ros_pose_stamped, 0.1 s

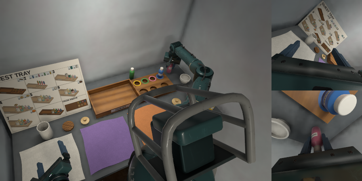R 320 -791 69, 8 -26 -96, 96 28 0, 33. L 460 121 159, 87 -43 -23, -25 -81 53, 110. Base. Camera 64 222 903, 30 -60 -74, -85 -52 8
right_pose: {position: {x: 0.3201, y: -0.7915, z: 0.0685}, orientation: {x: 0.595, y: 0.792, z: -0.083, w: 0.111}}
right_gripper: {position: 0.0334}
left_pose: {position: {x: 0.4604, y: 0.1211, z: 0.1595}, orientation: {x: 0.784, y: 0.047, z: 0.538, w: 0.306}}
left_gripper: {position: 0.1100}
base: {forward: 0.0000, left: 0.0000, turn_left: 0.000}

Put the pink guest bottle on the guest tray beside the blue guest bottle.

right_pose: {position: {x: 0.3201, y: -0.7915, z: 0.1065}, orientation: {x: 0.594, y: 0.792, z: -0.082, w: 0.111}}
right_gripper: {position: 0.0297}
left_pose: {position: {x: 0.4603, y: 0.1213, z: 0.1596}, orientation: {x: 0.784, y: 0.047, z: 0.538, w: 0.306}}
